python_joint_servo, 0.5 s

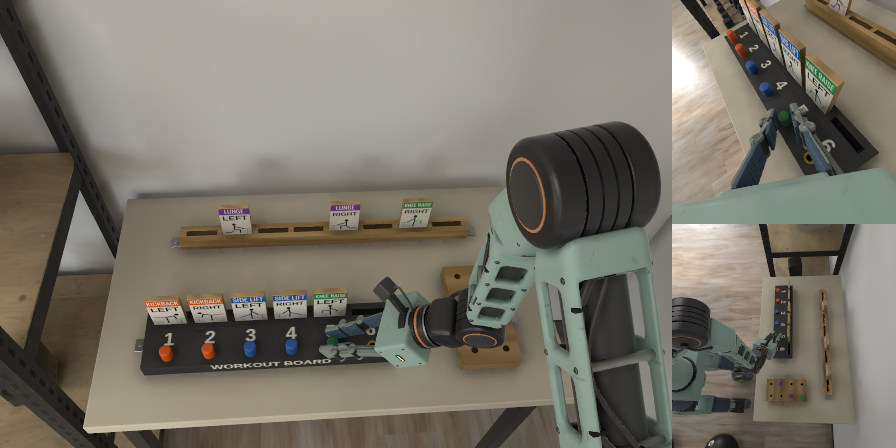R joints -12 41 -7 135 -67 -48 -173, 419 218 877, 25 67 -70, 94 -35 0, 23. Torso joints 396. Base. Camera 8 281 1757, 60 -8 -80, -8 -100 3
arm.servo_j([-0.210, 0.721, -0.117, 2.357, -1.175, -0.835, -3.012])
arm.gripper.move(0.023)
torso.move(0.396)
base.move(0.000, 0.000, 0.000)

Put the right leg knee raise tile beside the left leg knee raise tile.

arm.servo_j([-0.165, 0.659, -0.147, 2.395, -1.267, -0.847, -2.982])
arm.gripper.move(0.032)
